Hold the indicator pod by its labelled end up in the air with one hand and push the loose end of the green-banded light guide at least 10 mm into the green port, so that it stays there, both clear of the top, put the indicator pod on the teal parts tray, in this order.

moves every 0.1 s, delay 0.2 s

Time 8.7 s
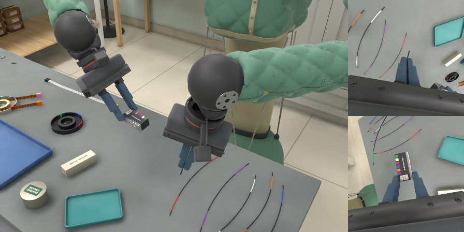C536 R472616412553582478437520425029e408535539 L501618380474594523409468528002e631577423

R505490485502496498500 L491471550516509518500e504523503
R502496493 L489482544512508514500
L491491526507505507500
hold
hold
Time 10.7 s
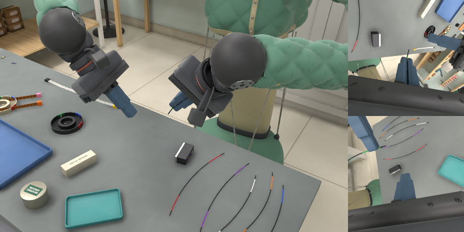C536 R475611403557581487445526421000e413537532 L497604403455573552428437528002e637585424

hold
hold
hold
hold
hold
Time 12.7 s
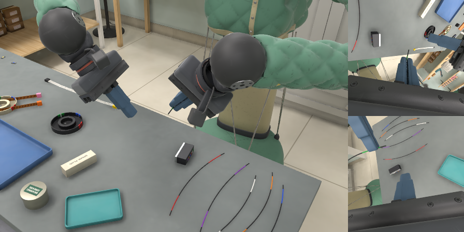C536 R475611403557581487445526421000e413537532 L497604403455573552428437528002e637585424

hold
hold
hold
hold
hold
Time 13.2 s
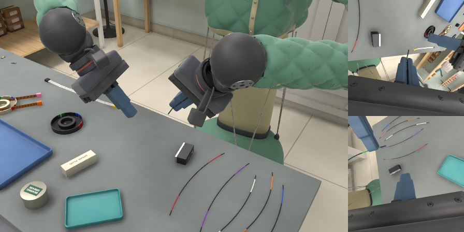C536 R475611403557581487445526421000e413537532 L497604403455573552428437528002e637585424

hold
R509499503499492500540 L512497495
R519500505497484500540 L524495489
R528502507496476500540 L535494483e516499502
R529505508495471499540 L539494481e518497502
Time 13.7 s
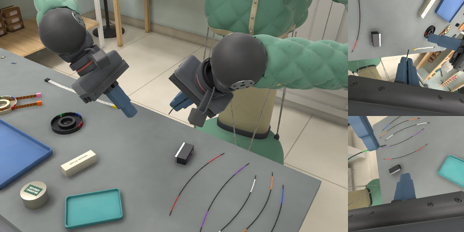C536 R477611403558581490451525416000e415539529 L500604401456573551428437528002e640586425

R528508508494467498535e524526468 L541493480e519498503
R525510508494466497500e526527468 L541493480e519500504
R521511507495467497500e529526468 L540493481e515498503
R518514508496467497500e530528468 L539493482e514499503
R516515508496467496500e532527468 L535493483e510499502
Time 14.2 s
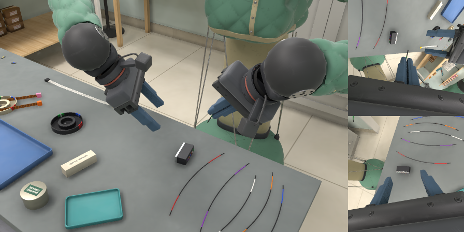C536 R491615406559579515503516401062e423548518 L521601390455573552428436528002e654583427

R515517508496467495500e534527469 L530494486e508498502
R512518507497467495500e537527469 L521496491e501500500
R510521507498466495500e540528469 L514496494
R508524506498466495500e542526470 L506498498
R506526506499467495500
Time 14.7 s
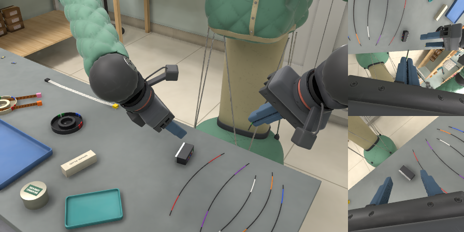C536 R499624409548577543559507420062e437558505 L536599382455573552428436527002e662582429

R504526505499471496500
R503526504500476496500
R501522503500486498500
R500517503
R499508502
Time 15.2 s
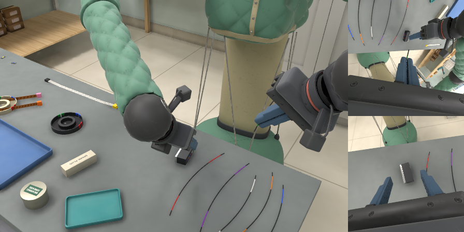C536 R501638411528574561591500459062e450568496 L537599382455573552428437528002e662581429

R500502502
hold
R500499501
Re514504493 L500498501
hold
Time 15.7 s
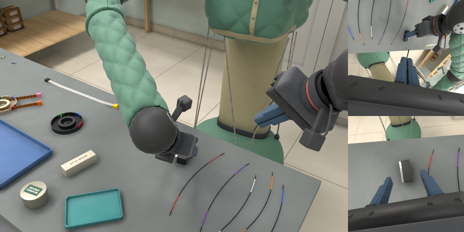C536 R501642411526574562592500461062e451569496 L537599382455573552428437528002e662581429

hold
L499498502
hold
hold
hold
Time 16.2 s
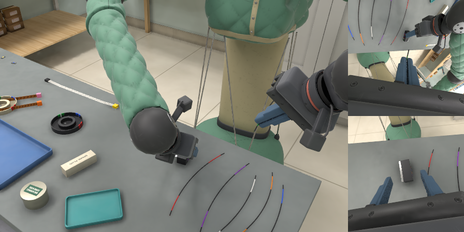C536 R501642411526574562592500461062e451568496 L537599382455573552428437528002e662581429

hold
hold
hold
hold
R500507504
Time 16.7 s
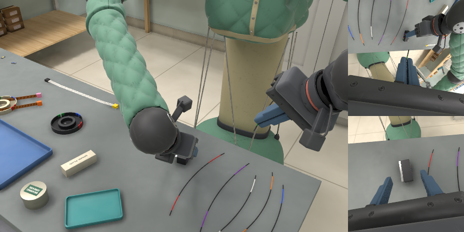C536 R501642411526574562592500461062e451568496 L537599382455573552428437528002e662581429

R500515506499499500500
R501519507
R502516507
R501512506
R500507504
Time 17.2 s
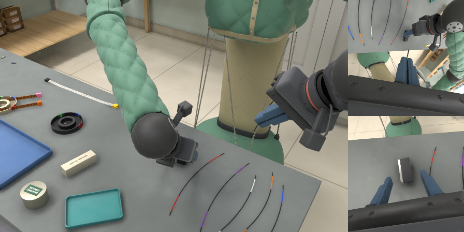C536 R502649413526575561592500461062e450572497 L537599382455573552428437528002e662581429

hold
hold
R500498502500500500460
R500499502500500499460
R500499502500500499460
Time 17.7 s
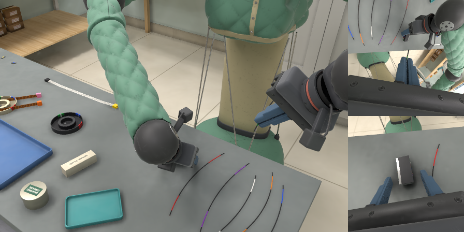C536 R502652414526575561592500461062e450574497 L537599382455573552428437528002e662581429

R499499501500500500467
hold
hold
hold
hold
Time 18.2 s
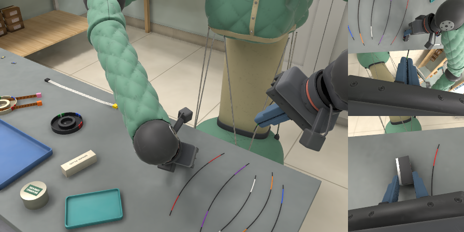C536 R502652414526574562592500461029e450574497 L537599382455573552428437528002e662581429

hold
hold
hold
R499499503
hold
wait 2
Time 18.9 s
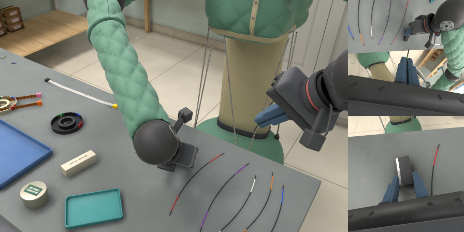C536 R502652414526574562592500461029e450574497 L537599382455573552428437528002e662581429

R498491502499498500500
R497483502496495501500e506491496
R495480501489486503500e504479496
R493482499482477505500
R492484499479472504500
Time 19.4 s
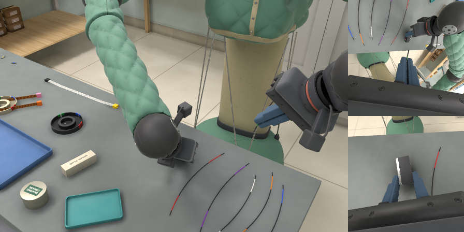C536 R501647414519579558595499470029e448568498 L537599382455573552428437528002e662581429

R491487498478471502500
R491488497478470499500e485480511
R492488497478471497500
R493489498479472494500
R494490499479471492500
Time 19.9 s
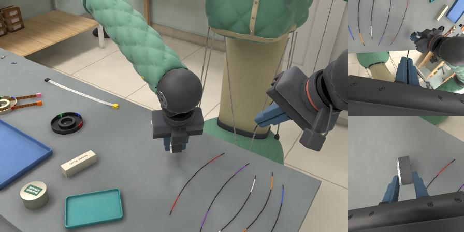C536 R497641412494596526597500522029e438553505 L537599382455573552428437528002e662581429

R494490499480471490500e470507524
R495490500481471488500e470513525
R495491501483472486500e470523526
R494492502484471484500e470531528
R494494503487472482500e474535526
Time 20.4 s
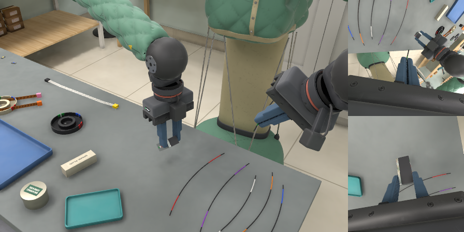C536 R494636411509599491573500569029e420555520 L537599382455573552428437528002e662581429

R495496504488472481500
R494496505490471480500
R494499507492471479500
R494502508495471478500
R494505509496471478500e509550498
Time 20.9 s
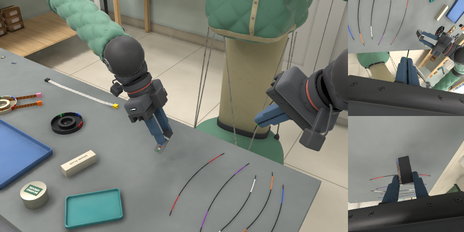C536 R491635413548587486528500596029e408574534 L537599382455573552428437528002e662582429

R497507508498475480500e515541491
R498509508500479483500
R499509506501487490500
R499509503
R499505502500499500500
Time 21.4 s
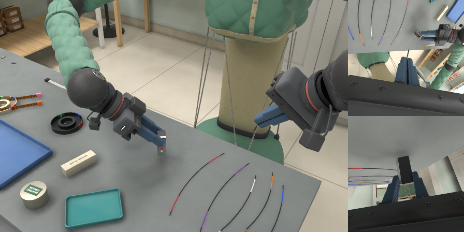C536 R489639416574567509488500599029e412593534 L537599382455573552428437528002e662582429

hold
L499498502
hold
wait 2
R500501501
R501503501500500500505
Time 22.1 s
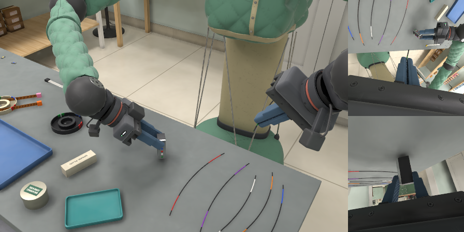C536 R489641417574567510487500599029e413594533 L537599382455573552428437528002e662582429

R501504501
R500503501500500500521 L500498501
hold
hold
hold
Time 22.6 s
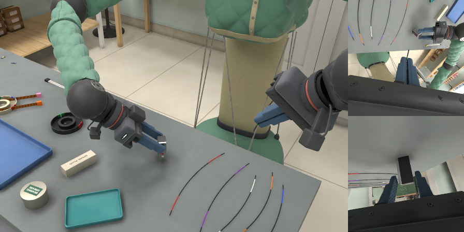C536 R489643416574567510487500599050e413595533 L537599382455573552428437528002e662582429

R500498501500500500518
R500495501
R500490501500502500500
R499486502499512502500e492492507
R498485502499523504500e482486519
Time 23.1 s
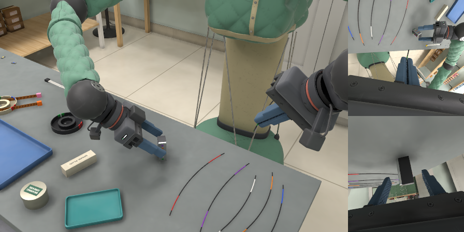C536 R489642416574567510487500599068e413594533 L537599382455573552428437528002e662582429

R497485503500534506500
R498487503501539507500
R498490503502538506500
R499493503502535504500e489471511
R499496503502533503500e494469504
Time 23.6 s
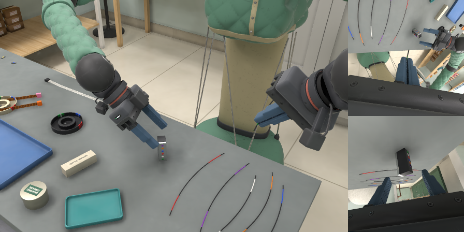C536 R489636417563574475537500593068e401582547 L537599382455573551428437528002e662582429

R499496503502530502500e498471499
R500497504502529502500e501482496 L500498502
R500497504502528501500e503494494
R501498504502530501500e505501491
R501499504502531501500 L499498501
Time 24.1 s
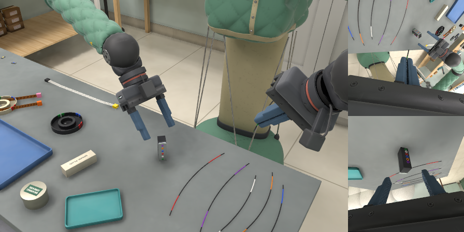C536 R488635418537578449581500558068e398569550 L537599382455573552428437528002e662581429

R502500504501532500500
R502500503499536500500
R503500503498540500500e518516473
R505501503497543500500
R505501502496544501500
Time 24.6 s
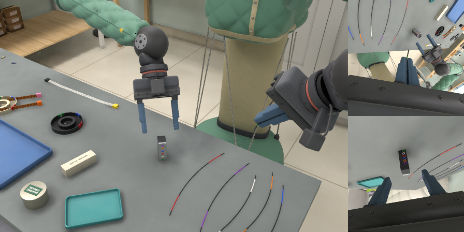C536 R489635419502578438600500503068e403573542 L537599382455573552428437528002e662582429

R506502501495545503500e537518454
R506503500495545504500e543515451
R505503499495545506500e548518451
R505503499495545507487e553521452
R505503499496541508500e552506455
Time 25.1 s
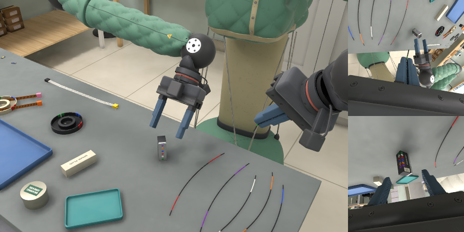C536 R492636419453573450572499431068e421581520 L537599382455573552428437528002e662582428

R505501499497535508500e549484458
R503500499498527506500e539475467
R501499499499518504500e529480477
R499499500500510502500
R500498501
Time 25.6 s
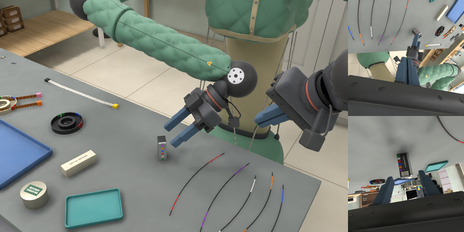C536 R494638417423563485519499402055e441575503 L537599382455573552428437528002e662582429

Re505501497
hold
hold
R495503500500500500495e504495497
R490507499500500500491e505489496
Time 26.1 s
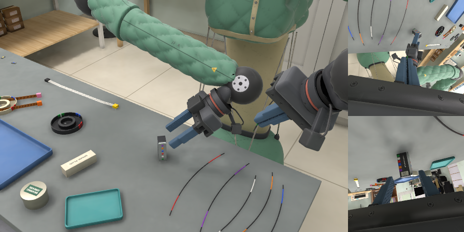C536 R494638417422562490513500401055e442574502 L537599382455573552428437528002e662582429

R489507499e505488496
R491505500500500499460e505491496 L500498502
R495503501500500499460e504493495
R498500501500500500470e505494497
R499500501e505499495
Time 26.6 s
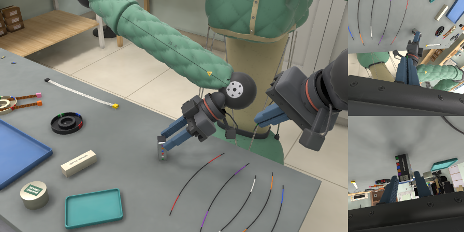C536 R490641416422562490513500401029e442566501 L537599382455573552428437528002e662582429

L499498501
hold
hold
hold
hold
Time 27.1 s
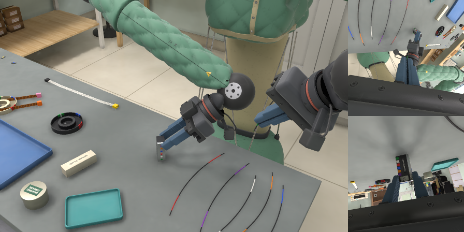C536 R490641416422561490513500401029e443564501 L537599382455573552428437528002e662581428

hold
hold
hold
hold
hold
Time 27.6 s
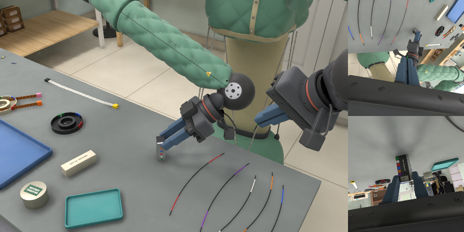C536 R490641416422561490513500401029e443564501 L537599382455573552428437528002e662581429

hold
hold
hold
hold
hold
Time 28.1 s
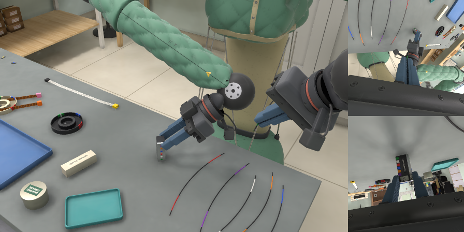C536 R490641416422561490513500401029e443564501 L537599382455573552428437528002e662581429

R499488501500500499500e505488497 Le492503498
R498477501501501497500e506470497
R497469500503505488500e502459501
R497472501505510479500e496464506
R496474500506513473500e487482511
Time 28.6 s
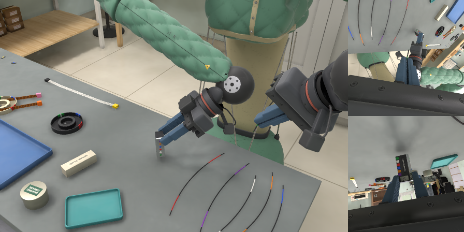C536 R489635416425566493510501401029e443553501 L537599382455573552428437528002e662582429

R496479500505513472500e481507512
R495482498504514472500e479518513
R493483497503514472500
R494485496501515472500
R494486495500515473500 L499498503
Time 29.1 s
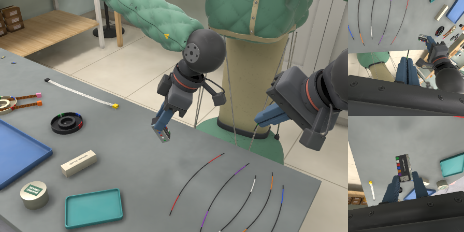C536 R487624415466593513489509401029e432551510 L537599382455573552428437528002e662582429

R493486494499516472500 L491499511
R491487493498516472500 L481500521
R490488492496516473500e483529516 L469501532e483505496
R489488491495516473500e484529516 L461502538
R488487489494517473500 L457503540
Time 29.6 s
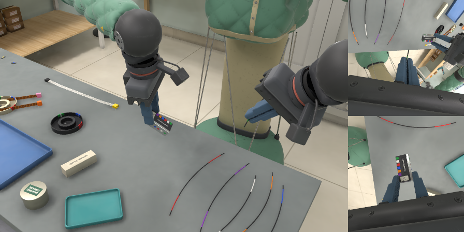C536 R483618411518598512468517407029e420563520 L530600389456573552428437528002e660583428

R487488488494517474500 L456504538500499500500
R486490488494516478500 L454505535e466508494
R486491488494514481500 L452507531e461507494
R489492491494511486500 L455509522e460508495
R491494494496507491500 L461510512e460509496
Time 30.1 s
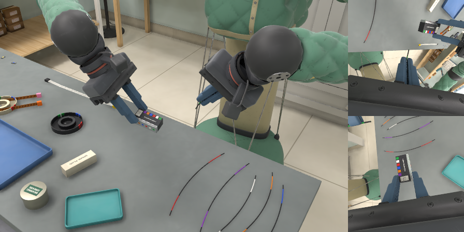C536 R476612404557581491452525416029e411577531 L506603408455573551427437527002e647585426

R496496497498503495500 L470508502
L478506495
L487505493500499500500
L493503495
L497500498
